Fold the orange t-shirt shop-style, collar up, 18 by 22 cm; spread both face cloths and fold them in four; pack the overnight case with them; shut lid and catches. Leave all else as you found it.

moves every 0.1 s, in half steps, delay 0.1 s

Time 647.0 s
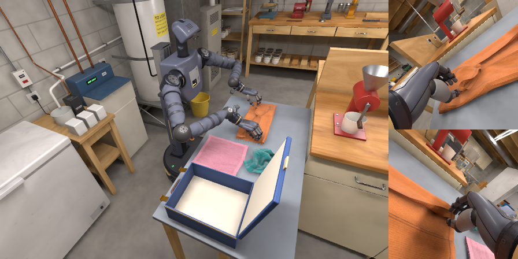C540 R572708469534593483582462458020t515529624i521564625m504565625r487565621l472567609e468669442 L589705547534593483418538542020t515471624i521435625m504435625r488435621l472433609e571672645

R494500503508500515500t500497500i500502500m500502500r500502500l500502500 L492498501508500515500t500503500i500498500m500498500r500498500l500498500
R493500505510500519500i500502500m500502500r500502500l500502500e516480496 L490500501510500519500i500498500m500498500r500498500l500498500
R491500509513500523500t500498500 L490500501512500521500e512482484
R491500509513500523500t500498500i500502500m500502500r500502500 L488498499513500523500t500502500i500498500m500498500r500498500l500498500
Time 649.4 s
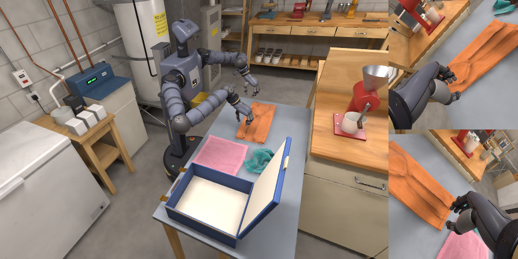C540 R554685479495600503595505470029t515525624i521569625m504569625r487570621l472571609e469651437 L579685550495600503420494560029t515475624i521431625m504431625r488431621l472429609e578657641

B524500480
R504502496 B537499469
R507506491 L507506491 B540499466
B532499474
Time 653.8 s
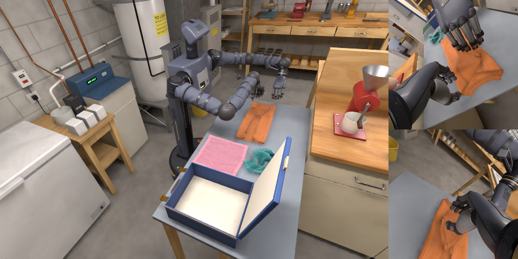C540 R586690549499600500555501583031t515524624i521570625m504570625r487571621l472573609e528657466 L623694553500600500546500589031t515476624i521430625m504430625r488430621l472428609e594657637

R521518542502492498500e522492536 L500512500
R520520536500496498500e519480528 L498512500
R520520534e519476528 L498510500
R520522532500498500500e517478528 L500510500
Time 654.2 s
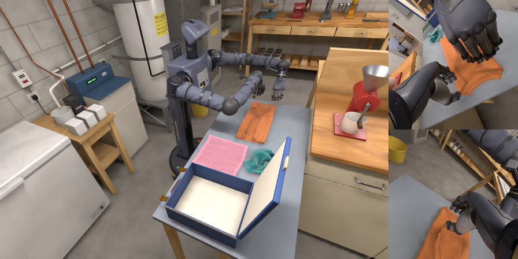C540 R591693558500600500548500588031t515524624i521570625m504570625r487571621l472573609e533656474 L623697553500600500546500589031t515476624i521430625m504430625r488430621l472428609e593658637

R520524532e516490532 L500512500
R522524532e512504535 L500512500
R520522530502498500500 L500510500
R512514519 L500506500
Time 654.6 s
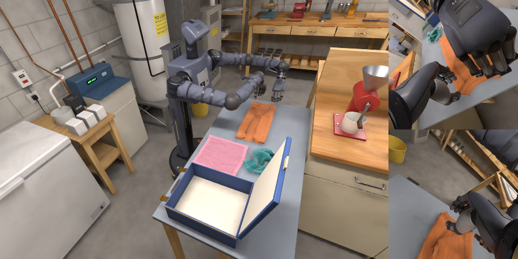C540 R596699566499600500547500588031t515524624i521570625m504570625r487571621l472573609e537654484 L623700553500600500546500589031t515476624i521430625m504430625r488430621l472428609e593659637

R503504508
hold
hold
hold
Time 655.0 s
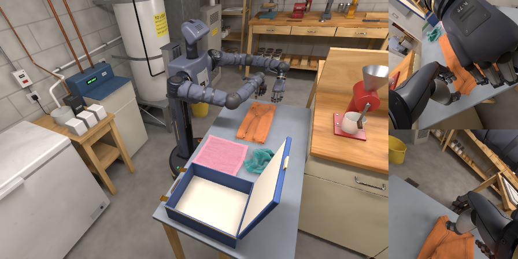C540 R597700568499600500546500589031t515524624i521570625m504570625r487571621l472573609e537655485 L623700553500600500546500589031t515476624i521430625m504430625r488430621l472428609e593659637

hold
R500510498 L500510500498500500500
R500520498 L500520500496500502500
R502524498 L500524500496500502500
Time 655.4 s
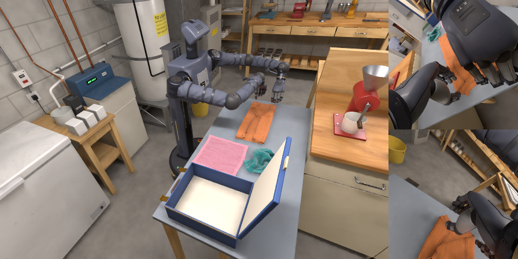C540 R597702568500600500546500589031t515524624i521570625m504570625r487571621l472573609e537655485 L623702553500600499546501589031t515476624i521430625m504430625r488430621l472428609e593660637

R502522498 L502522500496500502500
R500522498 L502522502496500502500
R500524496 L502522500496500500500
R500524496 L500524500496500500500
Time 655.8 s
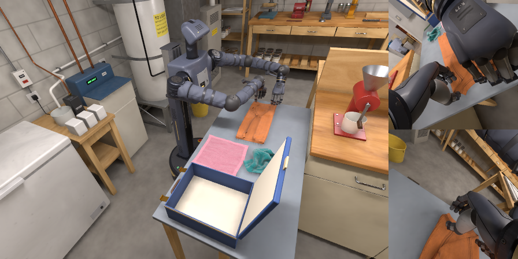C540 R597707568500600501546500589031t515524624i521570625m504570625r487571621l472573609e536658485 L624707553498600496546504589031t515476624i521430625m504430625r488430621l472428609e592662637

R500522498 L500522500496500502500
R500516500 L502516500
R500510500 L500510500
R500506500 L500506500
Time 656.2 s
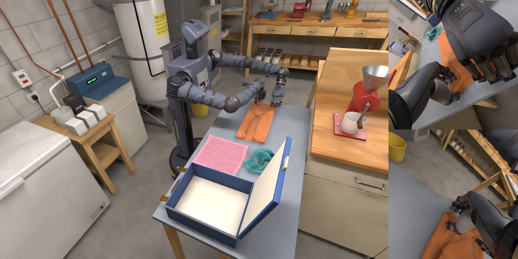C540 R597711567500600500546500589031t515524624i521570625m504570625r487571621l472573609e536661485 L624711553496600494546507589031t515476624i521430625m504430625r488430621l472428609e591664637

R500506500 L500506500
hold
hold
Rr500497500l500497500 L500502500t501499500i500501500r500503500l500502500
R500504498t501505499i500497499m500498499r500494500l500494500 Lt501495499i500503499m500501499r500506500l500506500
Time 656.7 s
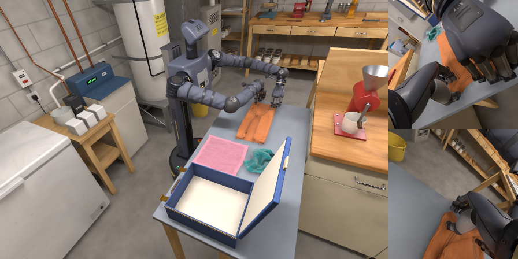C540 R597711567500600500546500589032t515524624i521570625m504570625r487571621l472573609e536661485 L624712553497600494546507589031t515476624i521430625m504430625r488430621l472428609e591665637

Rt500502500i500498500m500498500r500498500l500498500 L500502498t501492499i500504499m500502500
Rt501504500m500499500r500496500l500496500
R498504498t501506499i500498500m500499500 L500502498
Rt500501500i499500500r500502500l500502500 Lt500498500i500503500m500501500r500501500l500501500
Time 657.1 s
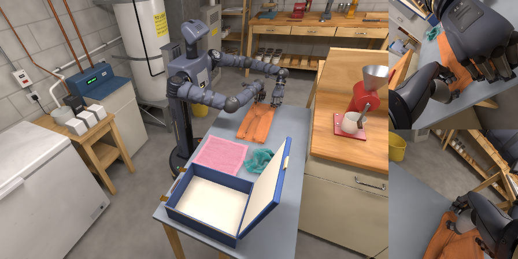C540 R597711567500600500546500589028t515526624i521568625m504568625r487566621l472568609e536661485 L624712552497600494546507589022t516469623i521433625m504432625r488435621l472434609e591665637

Rt500502500i500498500m500498500r500498500l501498500 Lr500502500l500502500
Rt500504500i500497500r500497500 Lt500501500i500501500m500501500
Rl500496500
Rt501505499i500497499m500498499r500497500l500497500 L500502500t499502500r500499500l500499500
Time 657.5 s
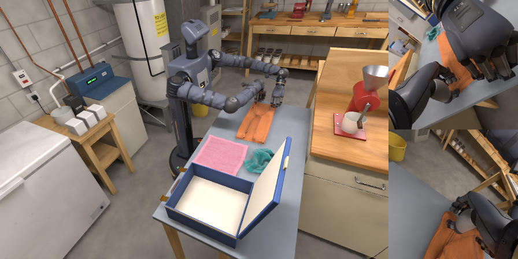C540 R597711567500600500546500589023t515528624i521565625m504567625r487563622l473566609e536661485 L623712552497600494546507589020t516469623i521435625m504433625r488437621l472435609e591665637

R500504498t501504499m500497499r500498500l500497500 Lt499503501i500498501m500499501r500497500l500497500
Ri500499500m500498500r500498500 L500500498t500498500i499500500r499500500l501500500
R500502498 Lt500495499i500502500m500501500r500501500
Rt500501500 L498502498t501494499r500502500l500502500
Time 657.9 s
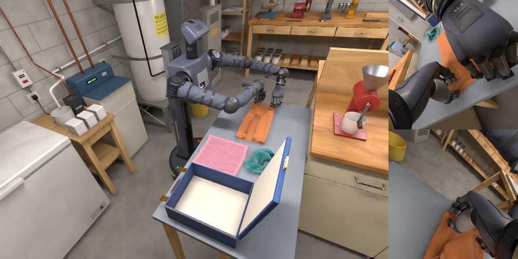C540 R597712566500600500546500589018t515531623i521563625m504564625r487561622l473562609e535661485 L623712552497600494546507589021t515470624i521434625m504433625r487436621l472434609e591665637

Rt500502500i500499500m500499500r500499500 Li500502500r500502500l500502500
R500502498t500503500i500498500l500499500 Lt500497500i500502500m500501500
Rm500498500 L500502498
R500502498t500504500i500498500r500499500l500498500 Lm500501500r500501500l500501500
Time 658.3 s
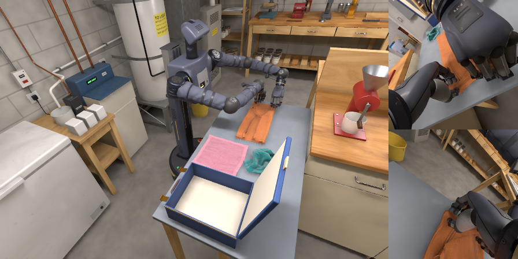C540 R597712566500600500546500589015t515533623i521562625m504564625r487560621l472562609e535661484 L623712552497600494546507589014t516464623i521436625m504435624r487438621l473436609e591665637

R500502498t500502500m500498500r500498500 Lt500498499i500502499m500501500r500502500l500502500
Rt500502500l500498500 Li500502500
R500502498i500499500m500498500r500498500l500498500 L500502498m500501501
Lm500501500
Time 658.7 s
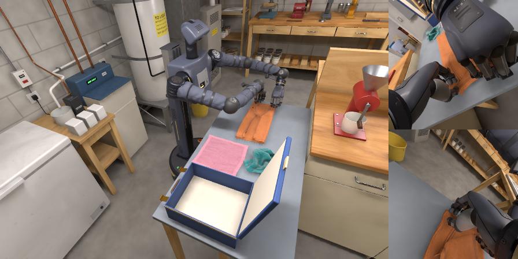C540 R597711566500600500546500589012t515534624i521561625m504562625r487558621l472560609e535661484 L623712552497600494546507589010t516462622i521438625m504436624r487440621l472438609e591665637

R500504496 L500500498
Rt500502500i500498500m500498500r500499500l500499500 Lt500499500r500501500
R500502496t500504499 L500502498
R498502496i500497499m500498499r500499500 L500502498
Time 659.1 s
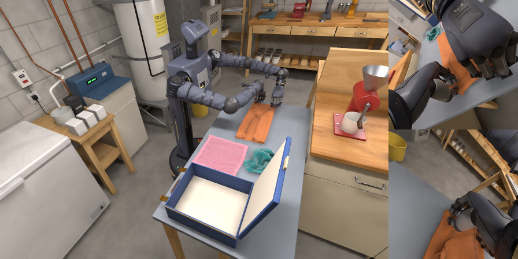C540 R597711566500600500546500589009t515536623i521559625m504561625r487557622l472558609e535661484 L623712551497600494546507589009t516462622i521439625m504437624r487441621l473438609e591665636

Rt500504499m500498499r500498500l500499500 L500502498i500501500m500500501l500501500
R500502498
R500502498l500499500 L498500498
Lm500500501r500501500
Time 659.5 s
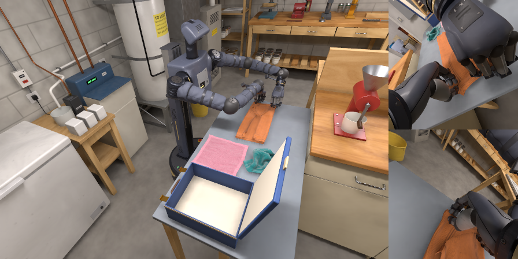C540 R596712565500600500546500589005t515538623i521557624m504559625r487555622l472557609e535661483 L623712551497600494546507589007t516461622i521441625m504438624r487441621l472439609e591665636

R500502498 L500502498t500499500
Ll500501500
R500502498 L500502498
Ri500499500 L500502498t500499500i500501500m499500500r500501500
R500502498m500498500
Ll500501500
Rl500499500
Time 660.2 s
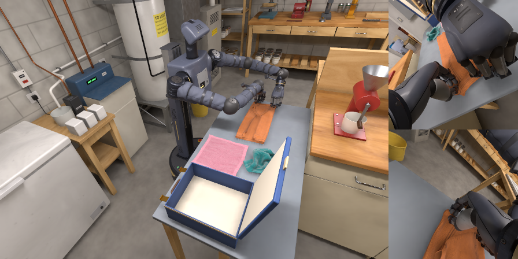C540 R596712565500600500546500589003t515539623i521557624m504559625r487555622l472557609e535661483 L622712551497600494546507589004t516460622i521442624m504440624r487443621l472440609e592665636

Rr500499500 Lt500499500m501500500
Rt500501500
hold
L500500500r500501500
Ri500499500
Rt500501500
hold
Rt500502500i500499500m500498500l500499500
Rr500499500
Ri500498500
R500502500t500502499m500498499l500499500
Rt500503499r500499500
Ri500498499
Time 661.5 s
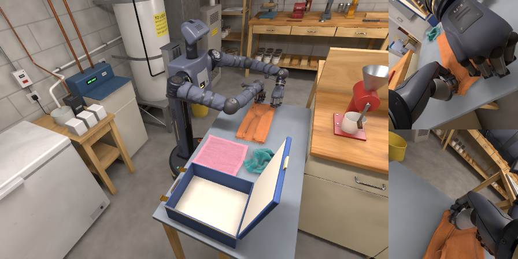C540 R596712565500600500546500589001t515540623i521555625m504557625r487552622l472554609e535661483 L622712551497600494546507589003t516459622i521442625m504440624r487444621l472441609e592665636

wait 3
R500498500t501505499i499497500m500498500 L500498500498500500500t500492497i500505498m500502499
R500496500i499496499 L502496500t502482492i499510496m500505498
R500494500t500502499i500498499m500499500r500502500l500502500 L502494502t501485494i499508497m500504499
R500494500t500496500i500503500m500503500r500506500l500506500 L500494502t501491497i499505499
R500494502t500491501i500506500m500507500r500509500l501507500 L500492502498500500500t501499500i500503499m500499501r500498500l500499500
